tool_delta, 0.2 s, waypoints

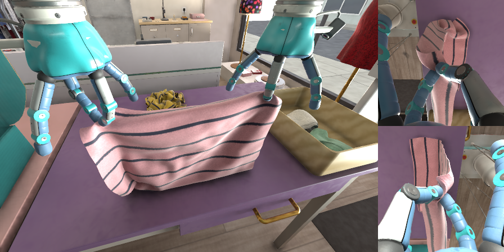R 152 145 284, 0 100 -1, -49 -1 -87, 0, tips 0 -6 120, 75 0 122, 0 6 120, -75 0 122. L -141 145 208, -1 100 1, -87 -1 49, 0, tips 0 0 122, 75 0 122, 0 -12 121, -75 0 122. Base. Head -15 38. Camera 1196, 0 62 79, 100 0 0

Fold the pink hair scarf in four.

R514514518500500500500t500518487i501500500m500475479r499500499 L514486517500500500500t500479483i500500500m500530477r500500500 B500500500
